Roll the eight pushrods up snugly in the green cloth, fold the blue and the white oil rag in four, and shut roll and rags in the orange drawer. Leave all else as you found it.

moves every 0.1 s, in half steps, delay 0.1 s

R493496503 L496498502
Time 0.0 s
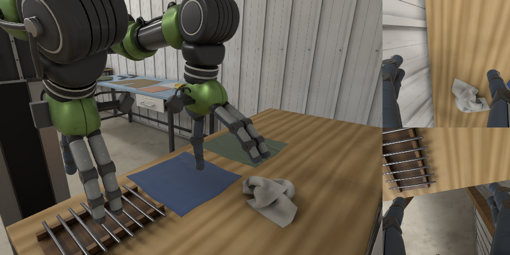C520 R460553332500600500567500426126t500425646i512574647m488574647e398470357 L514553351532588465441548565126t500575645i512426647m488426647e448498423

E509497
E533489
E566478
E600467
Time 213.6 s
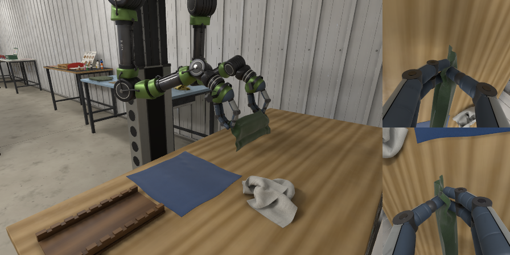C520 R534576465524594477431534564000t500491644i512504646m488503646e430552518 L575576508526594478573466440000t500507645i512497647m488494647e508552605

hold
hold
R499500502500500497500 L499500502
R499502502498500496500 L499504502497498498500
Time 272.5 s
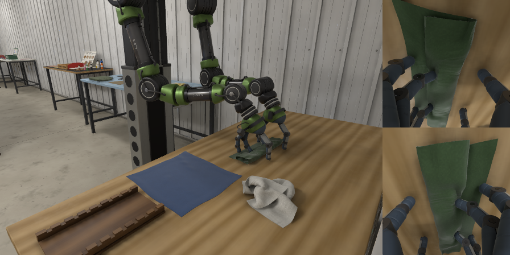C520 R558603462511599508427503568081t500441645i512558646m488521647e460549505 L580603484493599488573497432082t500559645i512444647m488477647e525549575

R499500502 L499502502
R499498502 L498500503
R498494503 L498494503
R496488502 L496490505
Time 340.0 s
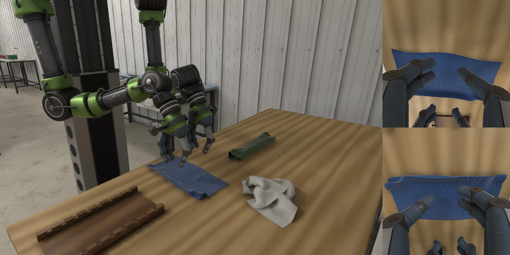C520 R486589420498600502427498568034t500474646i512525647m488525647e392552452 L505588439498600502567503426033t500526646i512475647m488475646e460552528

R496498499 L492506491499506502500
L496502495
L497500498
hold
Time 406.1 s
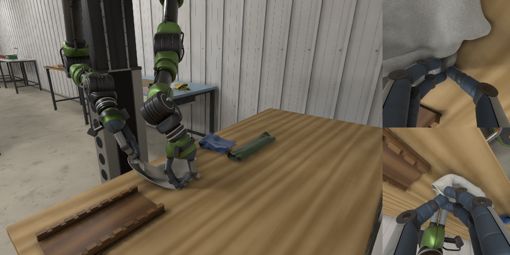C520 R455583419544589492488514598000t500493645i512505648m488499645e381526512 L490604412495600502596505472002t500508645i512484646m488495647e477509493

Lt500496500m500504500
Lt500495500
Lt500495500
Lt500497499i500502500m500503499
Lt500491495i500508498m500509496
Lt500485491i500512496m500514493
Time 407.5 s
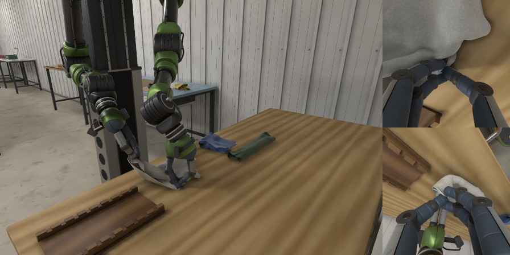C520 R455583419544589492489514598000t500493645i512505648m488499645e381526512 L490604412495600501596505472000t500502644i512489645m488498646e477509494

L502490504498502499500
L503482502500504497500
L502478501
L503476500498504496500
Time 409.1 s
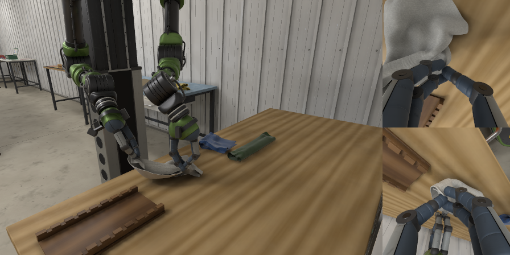C520 R455583419544589492488514598000t500493645i512505648m488499645e381526512 L494590414500600500591500459000t500502644i512490645m488499647e478519507

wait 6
L500498503
hold
R502498501
R502496501 L502494504
R506492499499500502500 L505490506500502497500
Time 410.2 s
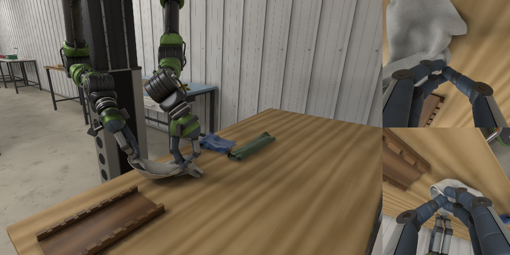C520 R455583419544589492489514598000t500493645i512505648m488499645e381526512 L494589414499600500591501458000t500502644i512490645m488499647e479520507

R510486497499498504500 L510484510500504497500
R514478495 L513478512
R518472493500498507500 L519468514498506499500
R520468490498498509500 L521462516497506498500
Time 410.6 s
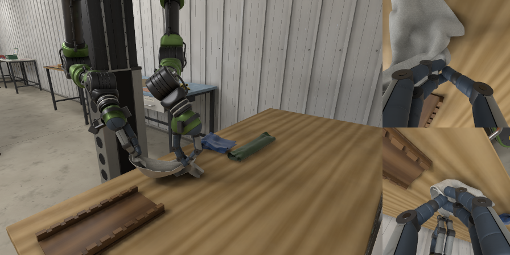C520 R456581418543590492488514598000t500493645i512505648m488499645e381526510 L496586416500600500590500456000t500502644i512490645m488499647e479521509

R524464488497496510500 L524458518498508496500
R524462488499496512500 L526456519498508496500
R526462489499496512500 L527456520498508496500
R525460486499496512500 L526456522498508496500
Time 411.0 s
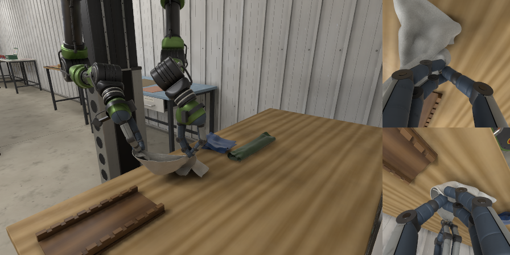C520 R460575415537592492485514598000t500493645i512505648m488499645e382528505 L500580418502600499588497452000t500502644i512490645m488499647e480523513

R527460488499496512500 L526454522498508496500
R527460488499496512500 L526454522498508496500
R530460487497496510500 L527454520498508496500
R530460487497498510500 L527454520498508496500
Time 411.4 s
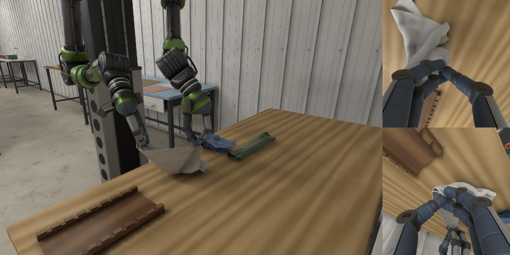C520 R463570413532594493482514597000t500493645i512505648m488499645e385531498 L503574421504600497586495449000t500502644i512490645m488499647e481525517

R531460488497498510500 L527456520498508496500
R531460488497498510500 L527456518
R534460491498500509500 L527456518498504499500
R534458491498500509500 L527456518498504499500
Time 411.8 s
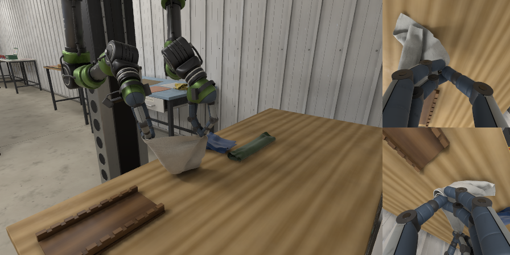C520 R469563411526596491480514597000t500493645i512505648m488499645e389533491 L508566423506600496583493445000t500502644i512490645m488499647e482526520

R536458492498502509500 L527456518500504497500
R537458490497502510500 L528456519498504496500
R539458492497502510500 L528456519
R537458490497500510500 L528456519498504499500
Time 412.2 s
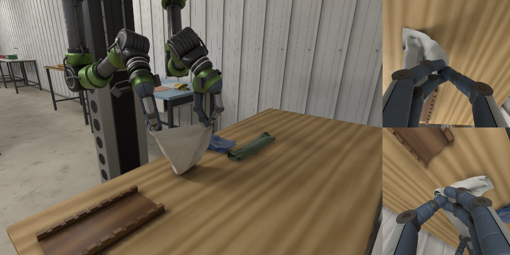C520 R475557408521597490480514597000t500493645i512505648m488499645e396534484 L513559426507600495582491444000t500502644i512490645m488499647e483527521

R536458492500500510500 L527454518498504499500
R536460492500500510500 L527454518
R538460493498502509500 L527456518498504496500
R537458490497502510500 L525456516
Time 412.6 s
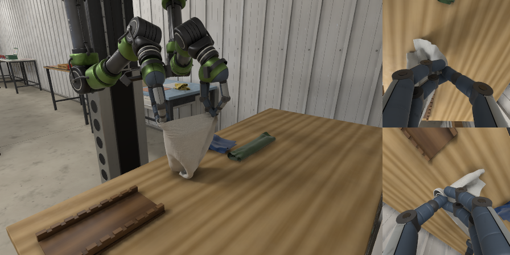C520 R480551407515598490479513597000t500493645i512505648m488499645e404535477 L518552428508600494581490442000t500502644i512490645m488499647e485527522

R539458492497502510500 L527456518
R537458490497502510500 L527456518500502497500
R538458493498502509500 L527456518498504499500
R536460492498502509500 L527456518497504498500
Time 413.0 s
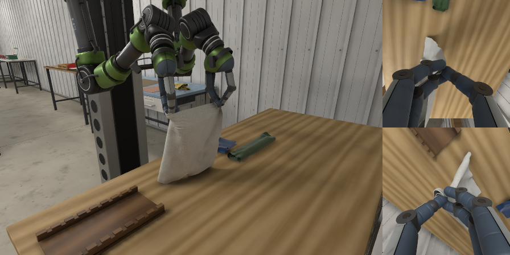C520 R487544405510599488480514597000t500493645i512505648m488499645e414534471 L522545431509599493580489441000t500501644i512491644m488499647e486527522

R534460491498500509500 L526458519
R533464492497500508500 L522460517500502497500
R528468493498500506500 L519466514500502497500
R522474497498502506500 L516472512
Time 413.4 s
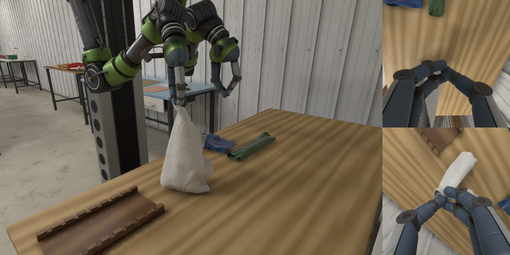C520 R492539403505599487479514597000t500493645i512505648m488499645e423532466 L526539433510599492579487440000t500501643i512492644m488499647e488527522

R516480499 L511480508498502499500t500489494m500511494
R510486500 L505486506m500510494
L502492504
Lt500493497i500501500m500507496
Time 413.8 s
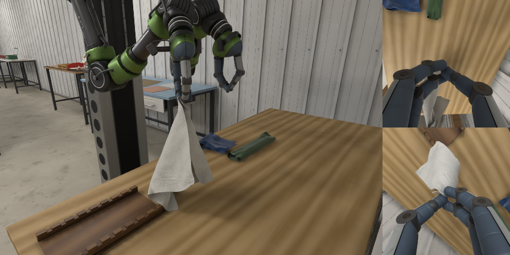C520 R495535402503599487480514597000t500493645i512505648m488499645e428530464 L528535434511599491578486439000t500500643i512492644m488498647e489527522

Lt500501500i500496502m500502499
R499498502 Lt500503501i500495502m500500499
Lt500502500
hold
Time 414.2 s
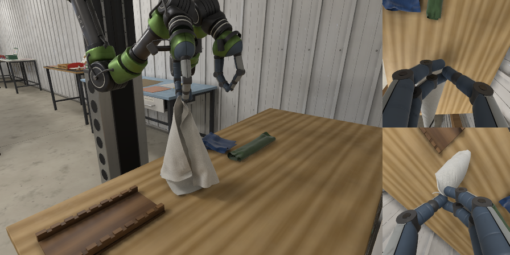C520 R495535402503599487480514597000t500493645i512505648m488499645e428530464 L528535434511599491578486439000t500503644i512489646m488497646e489527522

hold
hold
Lt500501500
Lm500501500
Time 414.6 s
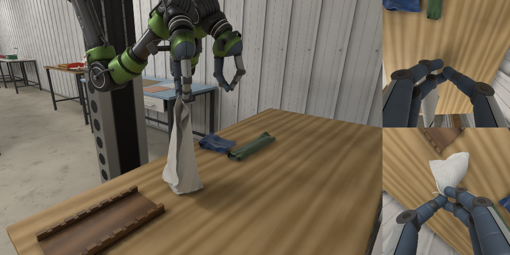C520 R495535402503599487480514597000t500493645i512505648m488499645e428530463 L528535434511599491578486439000t500503644i512487646m488496646e489527521

Lm500501500
Lm500500499
Lm500500499
Lm500499500
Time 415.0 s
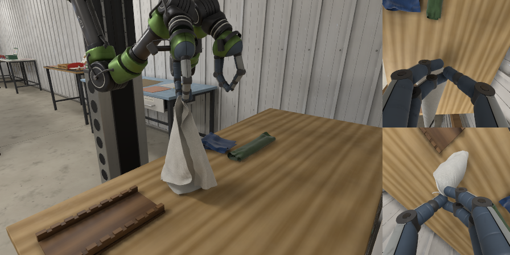C520 R495535402503599487480514597000t500493645i512505648m488499645e428530463 L528535434511599491578486439000t500504644i512487646m488497646e489527521

hold
hold
hold
hold
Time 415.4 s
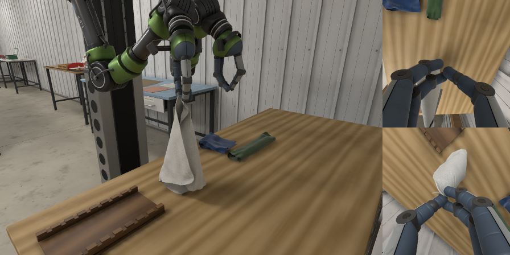C520 R495535402503599487480514597000t500493645i512505648m488499645e428530463 L528535434511599491578486439000t500504644i512487646m488496646e489527521

hold
hold
hold
hold
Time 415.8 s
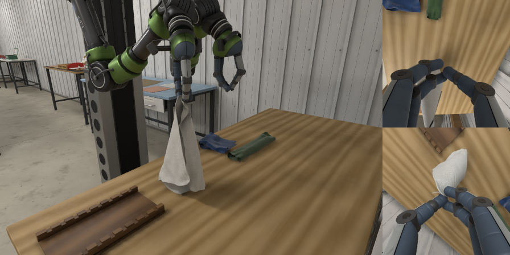C520 R495535402503599487480514597000t500493645i512505648m488499645e428530463 L528535434511599491578486439000t500504644i512487646m488496646e489527521

hold
hold
hold
hold
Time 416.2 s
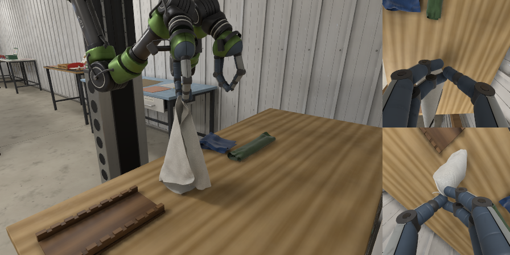C520 R495535402503599487480514597000t500493645i512505648m488499645e428530463 L528535434511599491578486439000t500504644i512487646m488496646e489527521

hold
hold
hold
hold
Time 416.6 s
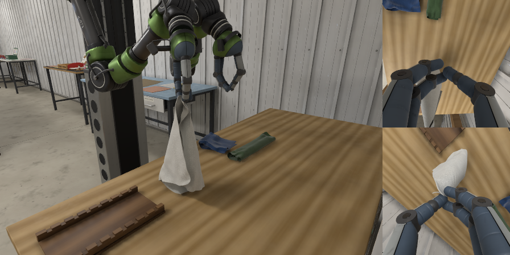C520 R495535402503599487480514597000t500493645i512505648m488499645e428530463 L528535434511599491578486439000t500504644i512487646m488496646e489527521

hold
hold
hold
hold
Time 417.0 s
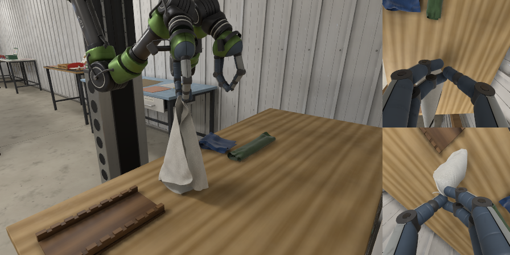C520 R495535402503599487480514597000t500493645i512505648m488499645e428530463 L528535434511599491578486439000t500504644i512487646m488496646e489527521

hold
hold
hold
hold
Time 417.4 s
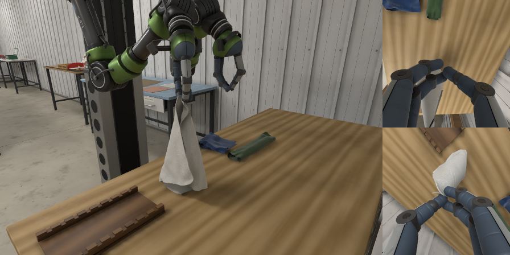C520 R495535402503599487480514597000t500493645i512505648m488499645e428530463 L528535434511599491578486439000t500504644i512487646m488496646e489527521

hold
hold
hold
hold
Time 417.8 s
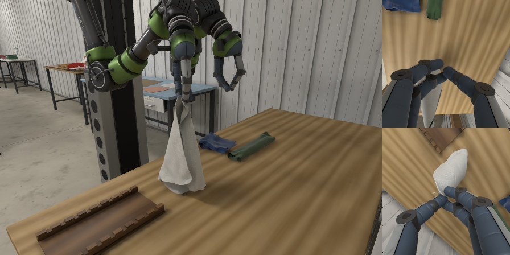C520 R495535402503599487480514597000t500493645i512505648m488499645e428530463 L528535434511599491578486439000t500504644i512487646m488496646e489527521

hold
hold
hold
hold
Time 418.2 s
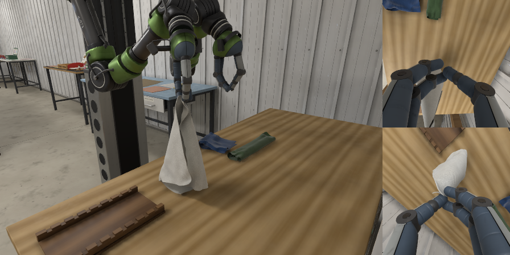C520 R495535402503599487480514597000t500493645i512505648m488499645e428530463 L528535434511599491578486439000t500504644i512487646m488496646e489527521

hold
hold
hold
hold
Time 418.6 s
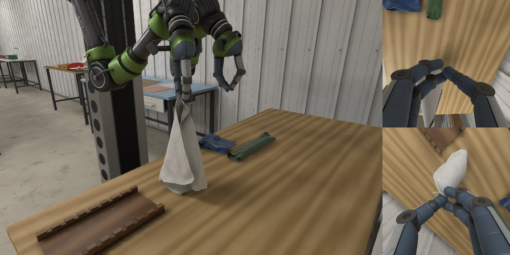C520 R495535402503599487480514597000t500493645i512505648m488499645e428530463 L528535434511599491578486439000t500504644i512487646m488496646e489527521

hold
hold
hold
Lt500501500
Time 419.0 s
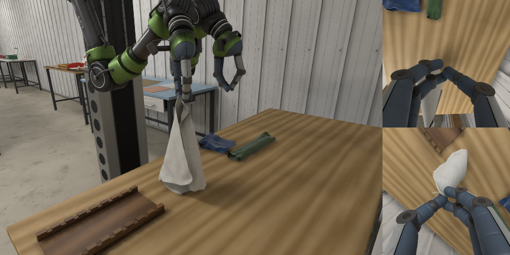C520 R495535402503599487480514597000t500493645i512505648m488499645e428530463 L528535434511599491578486439000t500504644i512487646m488496646e489527521

hold
hold
hold
hold
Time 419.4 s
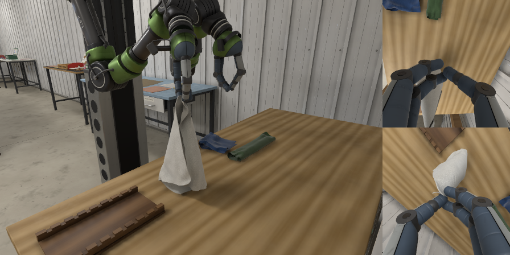C520 R495535402503599487480514597000t500493645i512505648m488499645e428530463 L528535434511599491578486439000t500504643i512487646m488496646e489527521

hold
hold
hold
hold
